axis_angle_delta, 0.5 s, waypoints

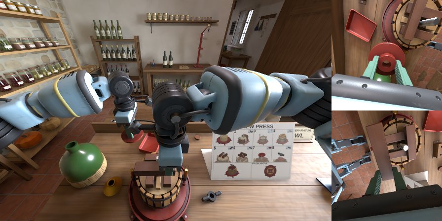R 345 -9 321, 0 0 -100, 100 1 0, 29. L 503 143 301, 1 0 -100, -100 -1 -1, 41. Base. Camera 168 0 636, 82 0 -57, 0 -100 0

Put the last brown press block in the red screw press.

right position: 0.7 -0.4 -4.9; rotation: -0.11 -0.07 -0.99 0.5; gripper: 0.0
left position: 0.0 0.0 0.2; rotation: -0.27 -0.91 0.30 0.1; gripper: 3.0
base: 0.0 0.0 0.0
